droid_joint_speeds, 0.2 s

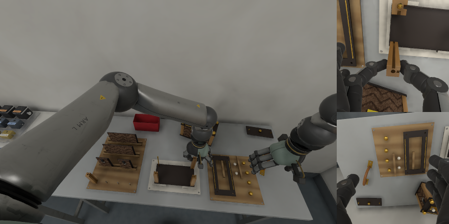R joints 117 69 -131 128 -72 -2 55, 393 -347 269, 1 1 -100, 0 100 1, 108, tips 0 -64 145, 23 62 147, 0 62 147, -23 62 147. L joints 85 -9 -120 76 -60 3 87, 466 -90 125, -1 -1 -100, -1 100 -1, 11, tips 0 16 144, 23 -78 145, 0 -13 146, -23 -78 145. Torso joints 928. Base. Camera 134 4 827, 66 6 -75, 9 -100 0

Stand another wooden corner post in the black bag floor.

[-0.01, 0.00, 0.00, 0.00, 0.00, 0.00, 0.00, 0.14, 0.000, 0.000, 0.000, 0.000, 0.000, 0.000, 0.000, 0.000, 0.000, 0.000, 0.000, 0.000, -0.19, -0.06, -0.10, -0.21, 0.10, -0.06, -0.11, 1.00, 0.000, 0.000, 0.000, 0.000, 0.000, 0.000, 0.000, 0.000, 0.000, 0.000, 0.000, 0.000, 0.002, 0.000, 0.000, 0.00]
